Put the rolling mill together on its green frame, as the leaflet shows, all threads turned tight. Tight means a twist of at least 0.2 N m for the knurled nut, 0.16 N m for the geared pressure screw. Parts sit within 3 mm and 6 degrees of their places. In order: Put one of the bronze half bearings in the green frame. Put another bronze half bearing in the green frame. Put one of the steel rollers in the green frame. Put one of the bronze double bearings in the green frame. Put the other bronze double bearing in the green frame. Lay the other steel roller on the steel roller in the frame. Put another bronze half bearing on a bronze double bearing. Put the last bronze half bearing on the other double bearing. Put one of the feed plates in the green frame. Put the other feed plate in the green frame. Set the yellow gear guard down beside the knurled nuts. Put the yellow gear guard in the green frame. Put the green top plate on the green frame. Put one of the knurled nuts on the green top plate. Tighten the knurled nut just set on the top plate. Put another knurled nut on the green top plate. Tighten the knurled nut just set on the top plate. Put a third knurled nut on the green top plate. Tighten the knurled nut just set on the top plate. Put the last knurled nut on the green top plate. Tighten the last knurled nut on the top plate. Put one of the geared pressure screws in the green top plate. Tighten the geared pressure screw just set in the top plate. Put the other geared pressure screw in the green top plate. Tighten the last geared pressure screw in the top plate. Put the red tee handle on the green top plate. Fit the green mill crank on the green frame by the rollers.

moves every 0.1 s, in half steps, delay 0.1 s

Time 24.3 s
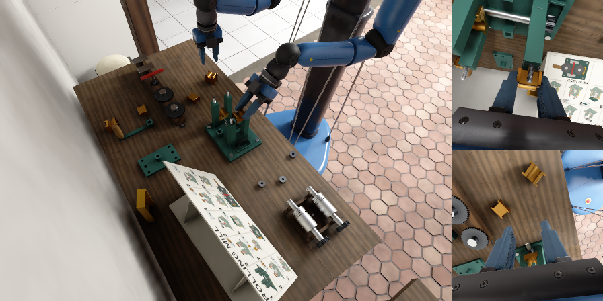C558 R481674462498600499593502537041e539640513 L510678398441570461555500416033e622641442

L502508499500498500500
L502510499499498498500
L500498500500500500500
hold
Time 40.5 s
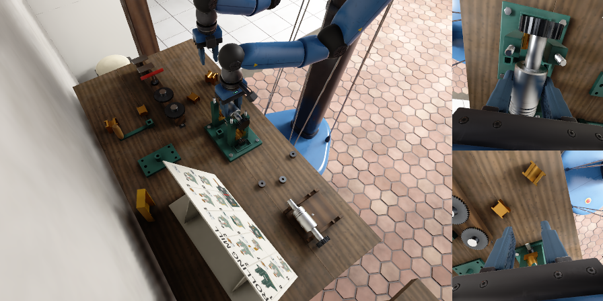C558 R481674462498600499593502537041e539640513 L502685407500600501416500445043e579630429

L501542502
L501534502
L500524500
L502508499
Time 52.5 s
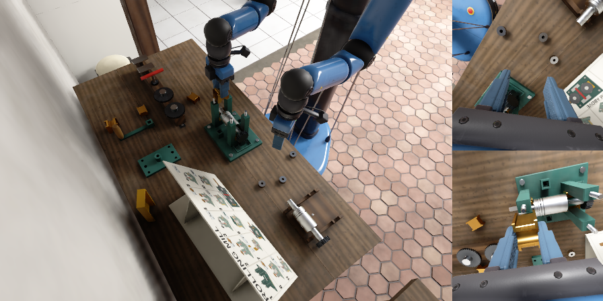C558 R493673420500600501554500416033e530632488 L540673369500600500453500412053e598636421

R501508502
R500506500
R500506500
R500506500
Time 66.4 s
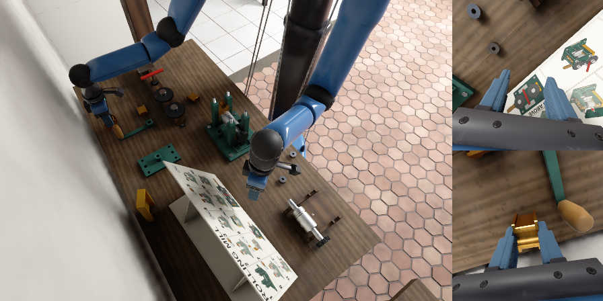C558 R384705415500600500539500408033e453639456 L520687334496600495468494406053e569655397

R535404490500498500500 L500438500485498513500
R562426478 L499456498488498510500
R585458469498496501500 L499478498
R598484465
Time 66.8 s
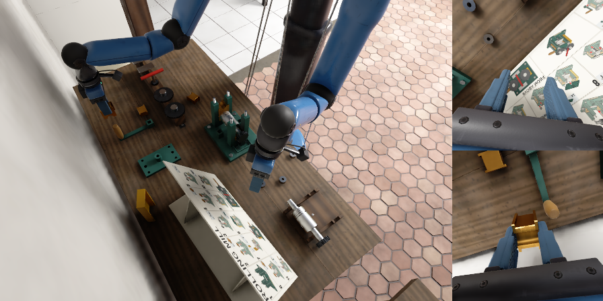C558 R391685413499600500540500408033e457642456 L519674334487598483470480407053e571656399

R607498465498496499500
R607500465498494499500
R605500466496494501500
R605500466496496501500
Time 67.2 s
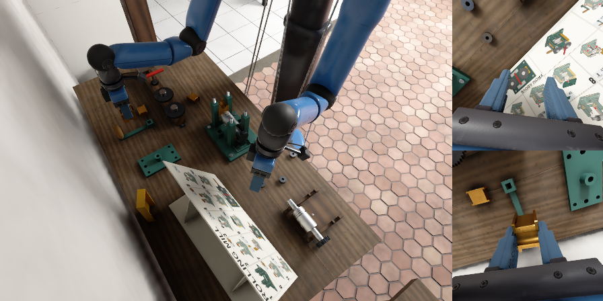C558 R413684405499600498543498410033e471649458 L519673334486598483470479407053e571656398

R604500464496496501500
R604500464496494501500
R604500464496494501500
R604500464496496501500
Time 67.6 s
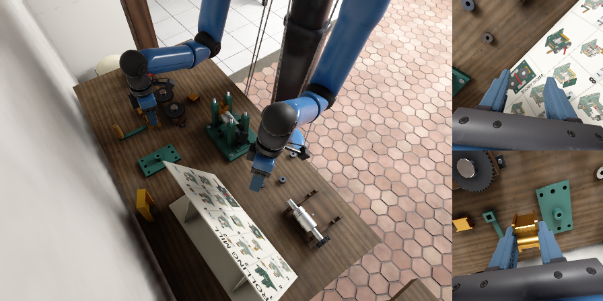C558 R436684398498600495546496411033e483654460 L519673334486598483470479407053e570656398

R605500466498496499500
R605498466498496499500
R601498467498496501500
R595500468500496500500
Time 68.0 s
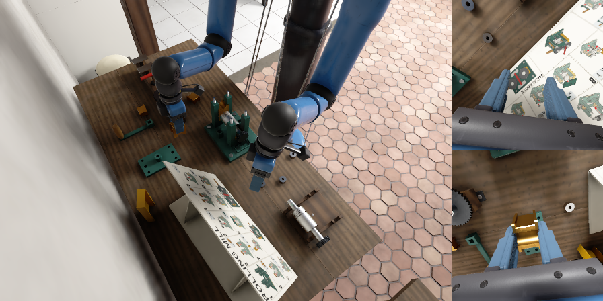C558 R459684390497600493549495413033e491656462 L519673334486598483470479407053e570656398

R578500473499496498500
R555498482499496498500
R528498490
R510498497
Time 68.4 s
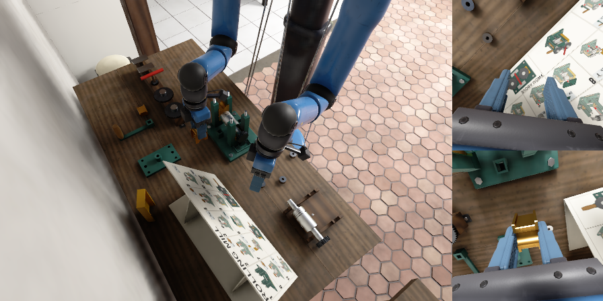C558 R476685384498600492552495415033e496656461 L519673334486598483470479407053e570656398

hold
hold
hold
R500496500
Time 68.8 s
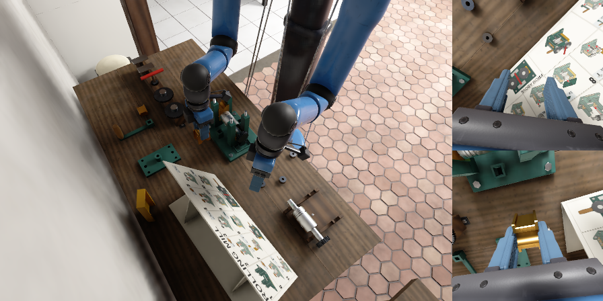C558 R477685384498600492552494415033e496656460 L519673334486598483470479407053e570656398

hold
L501500502
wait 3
R500492500 L502494499
R500480500e499482498 L502482499e500484500
R501464502e500466500 L501466502e501466502
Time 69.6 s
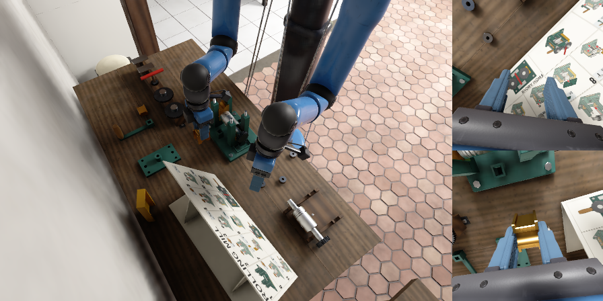C558 R477684384498600492552494415033e496656460 L519673334486598483470479407053e571656398

R502452501e499456498 L501454502e500458500
R502448501e499458496 L501450502e497458497
R501450502e499458496 L501452502e498458499
R500454500e499458498 L500458500e500458500
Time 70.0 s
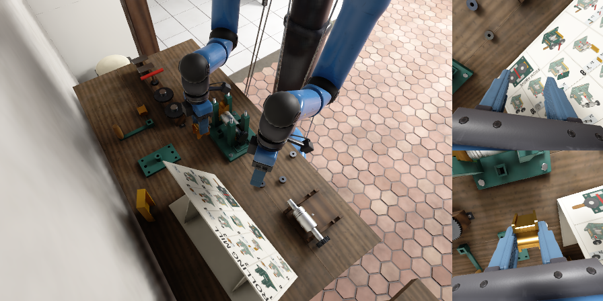C558 R477675384498600492552494415033e496648460 L519664334486598483470479407053e570648398

R500456500e499458498 L500458500e500458500
R500460500e500460500 L500462500e501460502
R501472502e501462504 L500472500e504462505
R501486502
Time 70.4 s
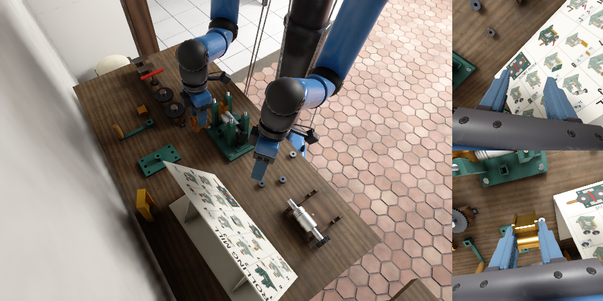C558 R477666384498600492552494415033e496638460 L519655334486598483470479407053e570639398

L502498501
hold
hold
hold
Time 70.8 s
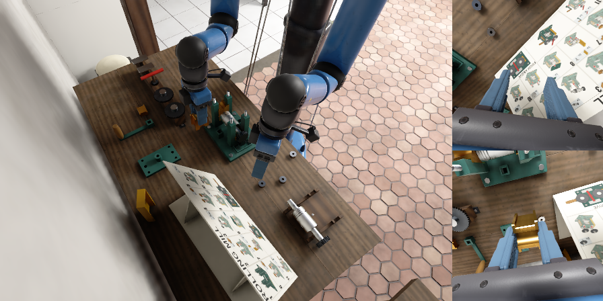C558 R477665384498600492552494415033e496636460 L520653334486598483470479407053e571636399

B498500500
B489497500
B475493499
B462490498
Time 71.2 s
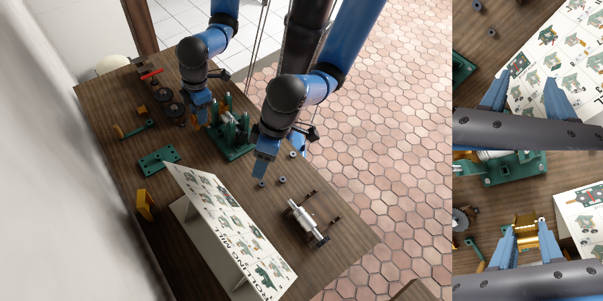C558 R477665385498600493552495415033e497636462 L520654335486598483470480407053e571636400

R506490515 B457489498
B461490499
B474493499
hold
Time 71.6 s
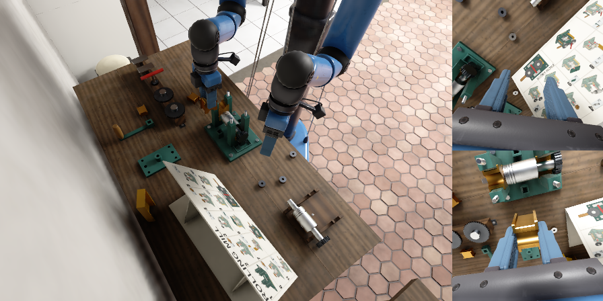C558 R485664403498600492552494415033e504636478 L527653353486597483470479407053e578636416

hold
hold
hold
hold
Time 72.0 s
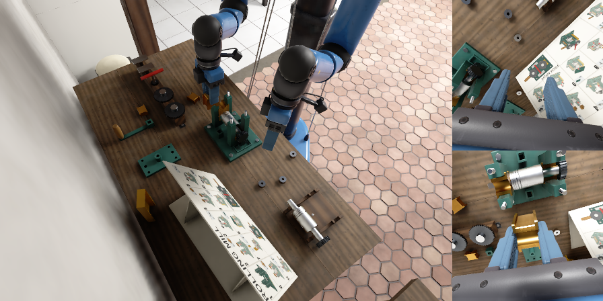C558 R485665404498600493551495414033e505636481 L527654354486598483469480407053e579636419

hold
hold
hold
hold
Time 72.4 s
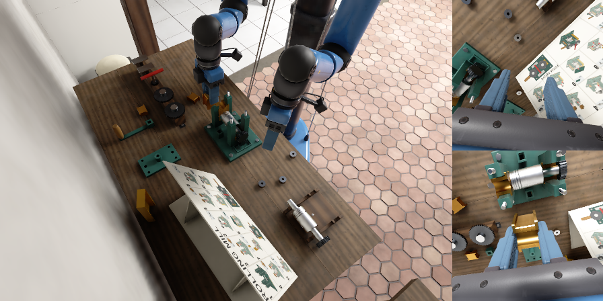C558 R485664405498600492551494414033e505636481 L528653355486597483469479407053e579636419

hold
R523498487 B500500500
R551494483500498500500
R573490479500496500500
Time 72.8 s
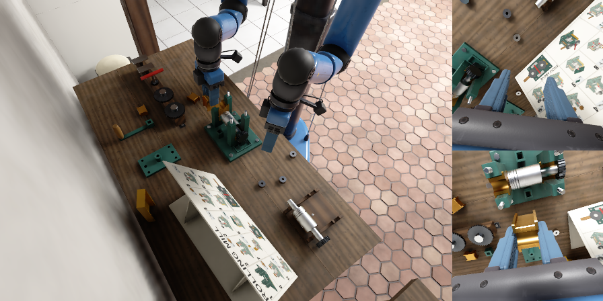C558 R487665403498600493551495414033e505636480 L527654354486598483469480407053e579636419

R582492472501496498500
R575514472508496498500
R560534477513496496500
R533542486512498497500
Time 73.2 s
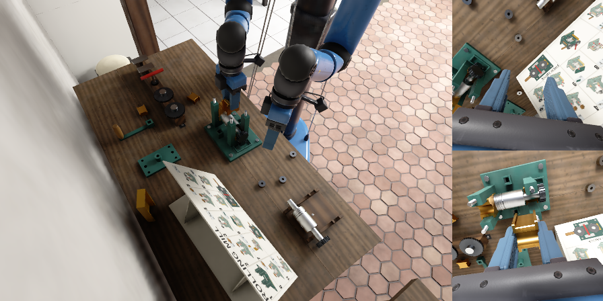C558 R503665398499600495554497416033e509634475 L528653355486598483469479407053e579636419

R511536495
R502520501
hold
R501496504
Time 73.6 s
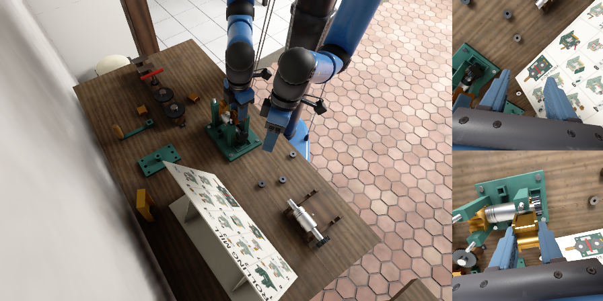C558 R508674396500600501554500416033e511634473 L527654354486598483469480407053e579636419

hold
hold
hold
hold
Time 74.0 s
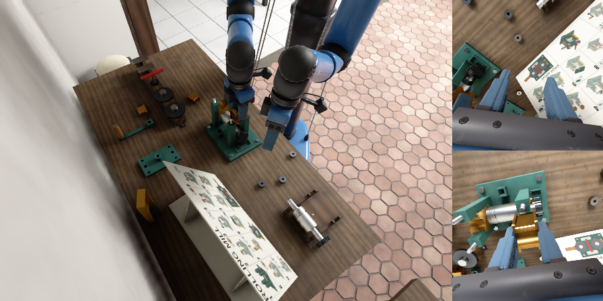C558 R508674396500600500554500416033e511634474 L528653355486598483469479407053e579636419

R500498500
hold
hold
R500496500
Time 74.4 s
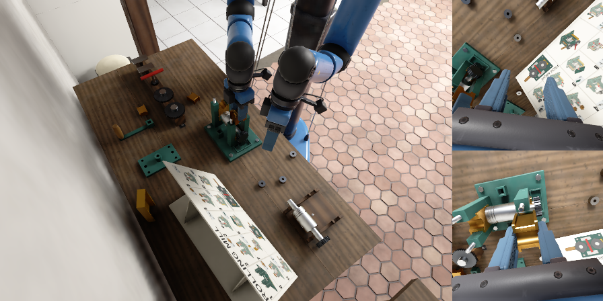C558 R508674396500600500554500416033e511634473 L528653355486598483469479407053e579636419

hold
R501498502
R502500506
R505504509500498500500
